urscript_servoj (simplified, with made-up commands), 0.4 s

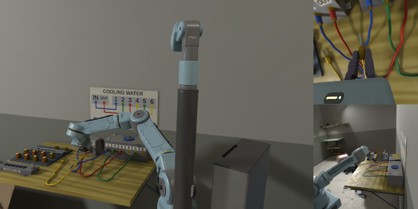R joints -143 -69 -109 80 -137 111 -102, 701 -152 99, 19 -60 -78, -96 -29 -1, 15. Torso joints 538. Base. Camera -357 754 636, 55 -81 -20, -82 -57 2
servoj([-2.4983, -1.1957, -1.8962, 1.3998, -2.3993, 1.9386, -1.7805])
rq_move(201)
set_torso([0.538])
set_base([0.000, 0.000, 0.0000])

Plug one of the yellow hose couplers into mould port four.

servoj([-2.1935, -1.1591, -1.8056, 1.7295, -2.4146, 1.8956, -1.7189])
rq_move(254)
